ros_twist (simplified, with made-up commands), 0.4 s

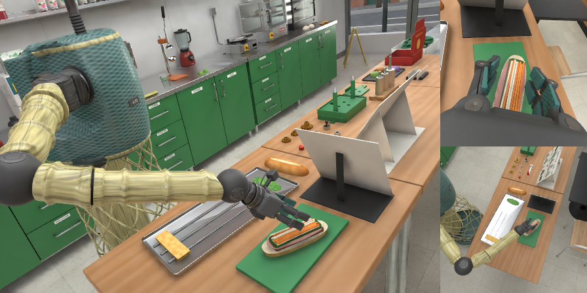R 874 -240 105, 51 49 -70, 69 -72 0, 61. Base. Camera 1084 -944 708, -45 78 -43, 89 41 -19

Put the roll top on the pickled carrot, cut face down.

twist: {linear: {x: -0.050, y: 0.161, z: 0.053}, angular: {x: 0.00, y: -0.02, z: -0.43}}
gripper: {position: 0.088}
cmd_vel: {linear: {x: 0.000, y: 0.000}, angular: {z: 0.000}}
